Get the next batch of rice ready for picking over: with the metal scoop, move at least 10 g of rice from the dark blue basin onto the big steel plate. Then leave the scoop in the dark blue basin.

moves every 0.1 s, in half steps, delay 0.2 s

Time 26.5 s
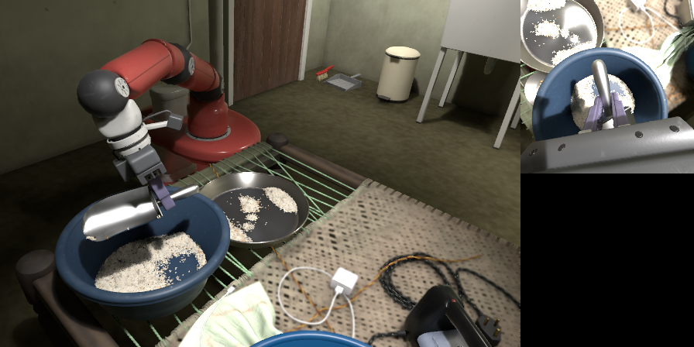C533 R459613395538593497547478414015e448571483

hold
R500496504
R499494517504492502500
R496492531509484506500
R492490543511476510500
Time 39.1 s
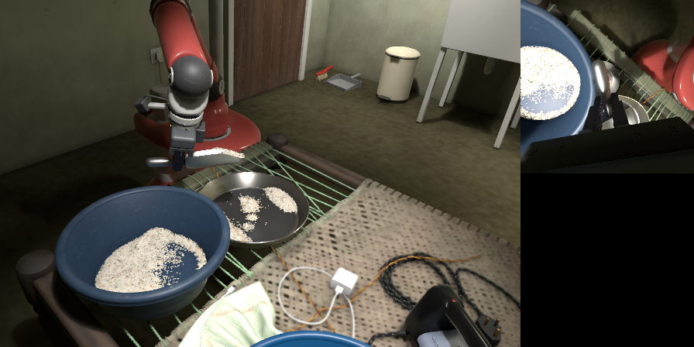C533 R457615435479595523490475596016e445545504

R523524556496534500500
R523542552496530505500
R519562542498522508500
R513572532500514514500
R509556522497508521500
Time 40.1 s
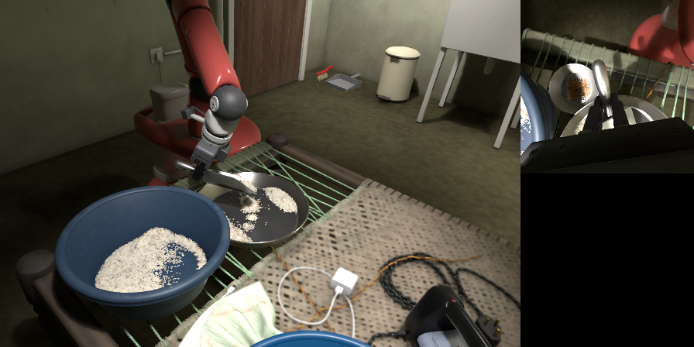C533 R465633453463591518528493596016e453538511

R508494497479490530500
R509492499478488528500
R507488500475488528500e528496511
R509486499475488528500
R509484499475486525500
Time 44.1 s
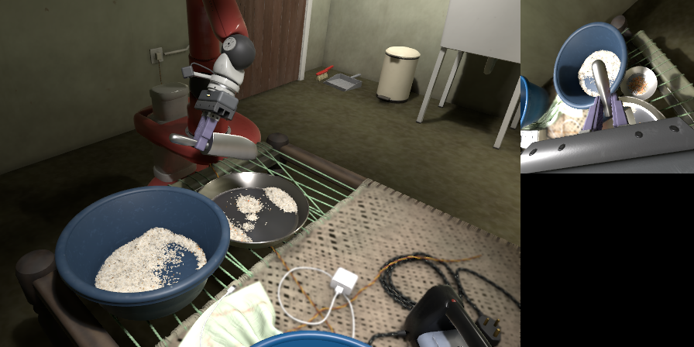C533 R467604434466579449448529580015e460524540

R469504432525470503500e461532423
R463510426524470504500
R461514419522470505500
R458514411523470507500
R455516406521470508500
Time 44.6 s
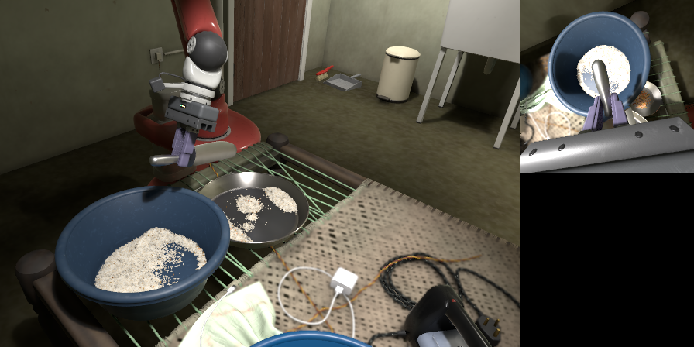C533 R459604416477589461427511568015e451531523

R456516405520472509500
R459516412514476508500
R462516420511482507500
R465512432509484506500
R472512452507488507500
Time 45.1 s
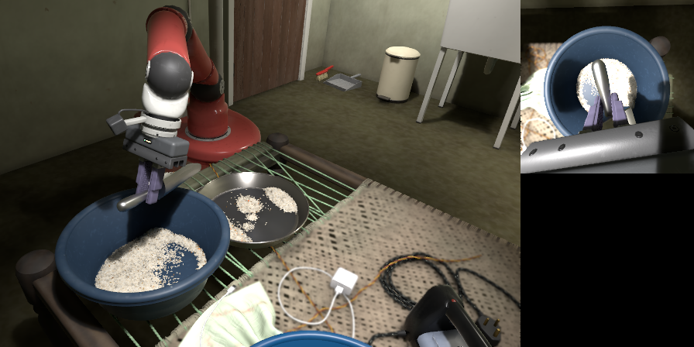C533 R448610392479594473413494548015e446553496

R479508473503492505500
R489500490
hold
R499496503
R499498503500500500500
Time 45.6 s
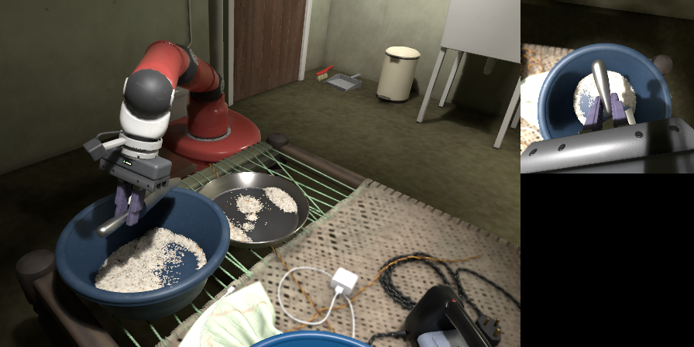C533 R443613382477594476409489541015e450572483

hold
hold
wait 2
R503496505
hold
hold
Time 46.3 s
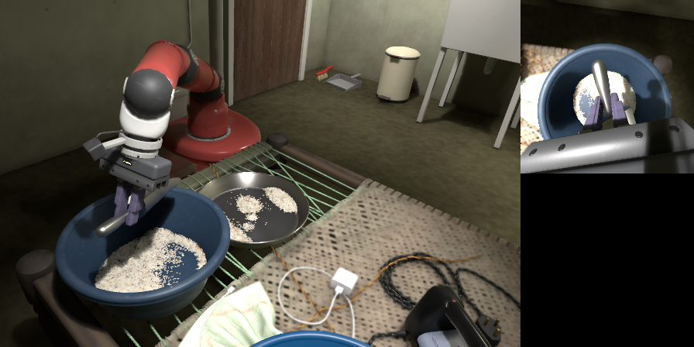C533 R443613382477594476409489541015e450572482

hold
R500520500501498502500
R500546496502496503500
R497570492505496504500
R497580492506496506500
R498586494506498506500
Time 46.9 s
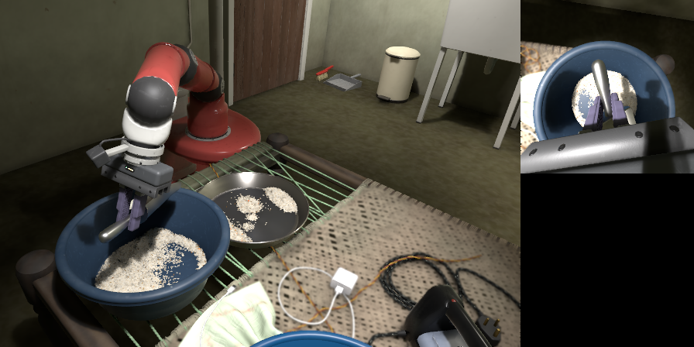C533 R443617382476594476409487540015e450573482

R501584497504498507500
R500572500504498507500
R500554500505500504500
R499542503504500502500
R501536502502500503500
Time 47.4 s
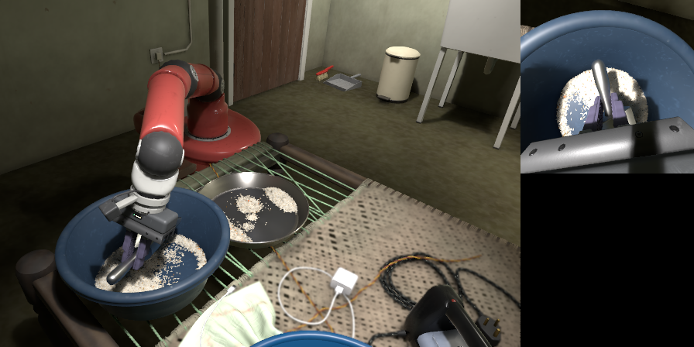C533 R443639380472594480409480537015e451581479

R499532503502500503500
R501530502504500502500
R499516503
hold
hold
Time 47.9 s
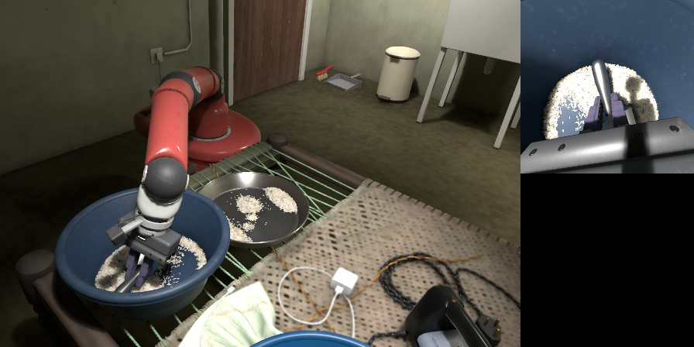C533 R443650380469594483410477536015e452587476

hold
hold
hold
hold
hold
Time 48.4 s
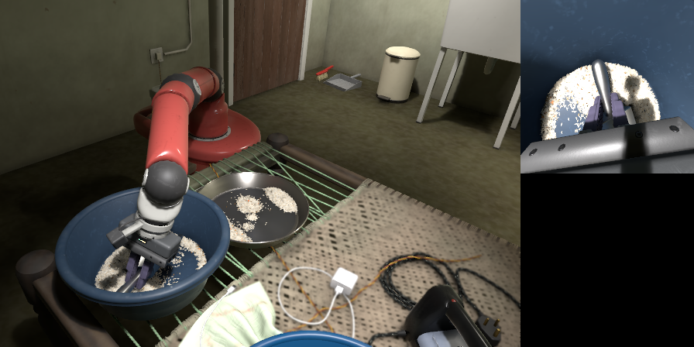C533 R443651380469594484410477536015e452588476

R499498503500500500526
hold
hold
hold
hold
R507484503
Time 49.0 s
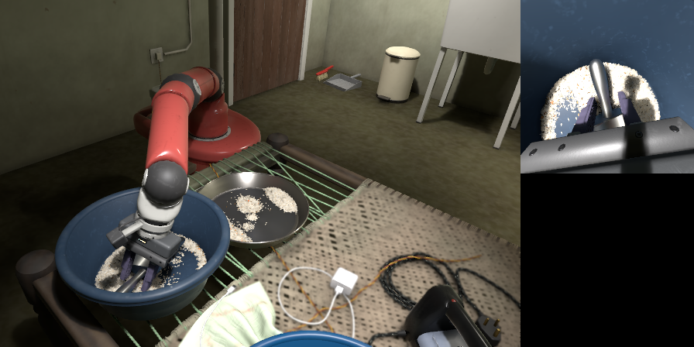C533 R443651380469594484410476536041e452588476

R513466506
R518448510
R519444512500500500540
R518440514500500500540
R516436518500500500540
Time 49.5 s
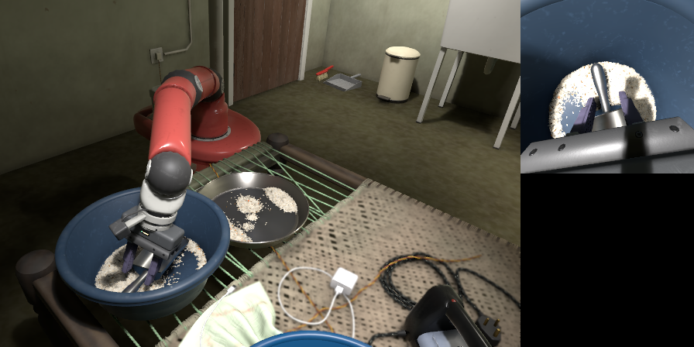C533 R445645381469594484410477536041e453585477

R513426525501500497540e493462516
R514416534503498493534e487456517
R508412542505498490500
R504414547509498487500
R499430543509498487500
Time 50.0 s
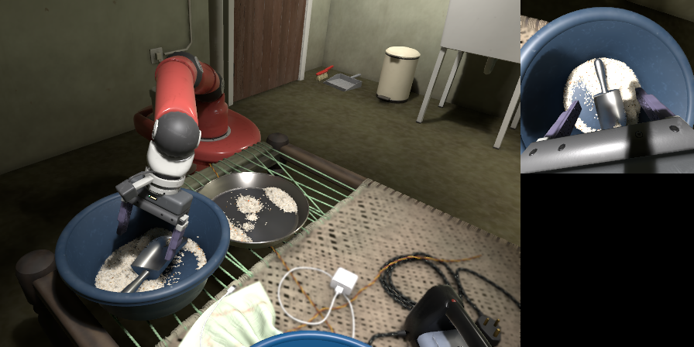C533 R449627386471594485409478535104e453574481

R498448534507498489500
R498470523
R497488511501500497500
R500498504
hold
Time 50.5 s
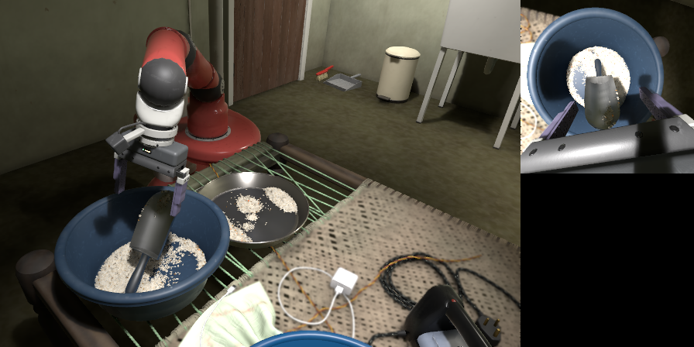C533 R449611395480597489407485533110e449564487

hold
hold
hold
hold
hold
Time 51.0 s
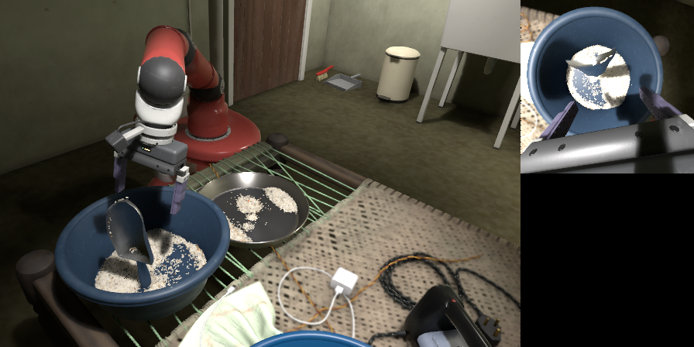C533 R449611395481598490407485533110e449564487

hold
hold
hold
hold
hold
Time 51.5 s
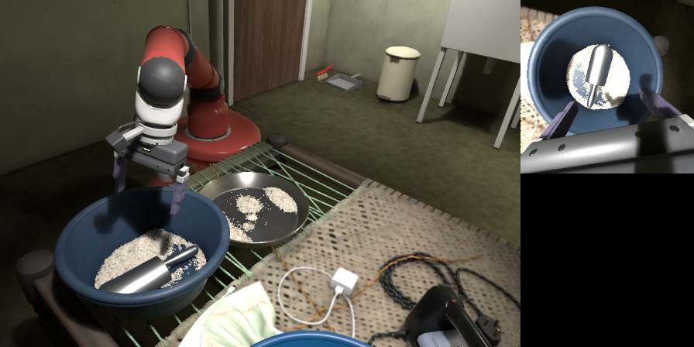C533 R449611395481598490407485533110e449564487

hold
hold
hold
hold
hold
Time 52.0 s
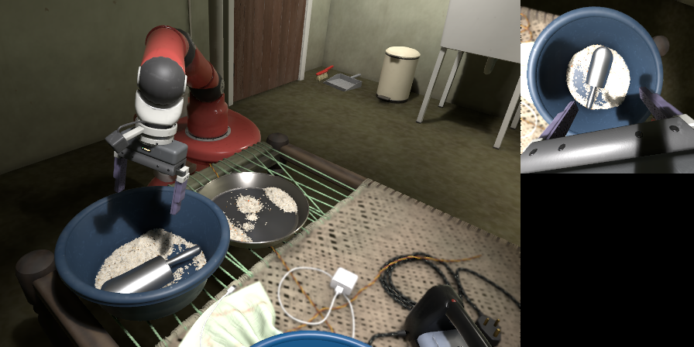C533 R449611395481598490407485533110e449564487

hold
hold
hold
hold
hold
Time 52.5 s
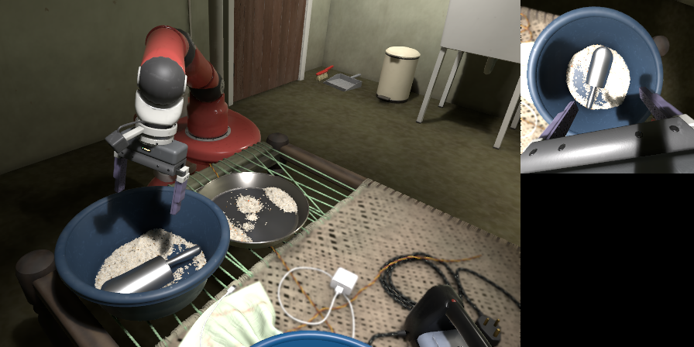C533 R449611395481598490407485533110e449564487

hold
hold
hold
hold
hold
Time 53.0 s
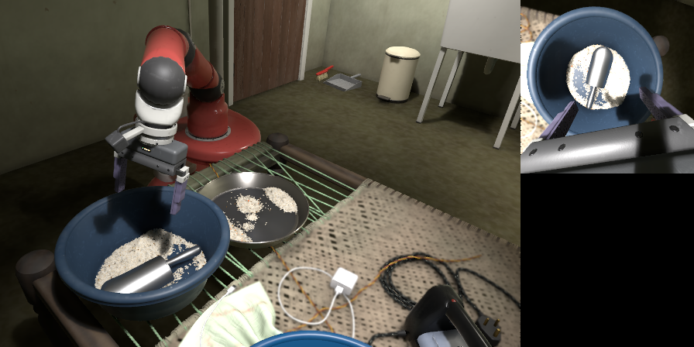C533 R449611395481598490407485533110e449564487

hold
hold
hold
hold
hold
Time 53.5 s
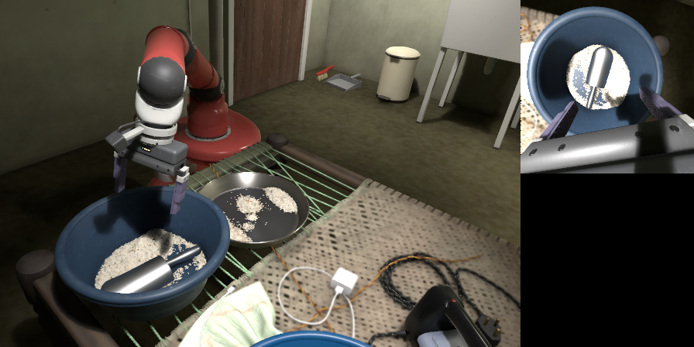C533 R449611395481598490407485533110e449564487

done
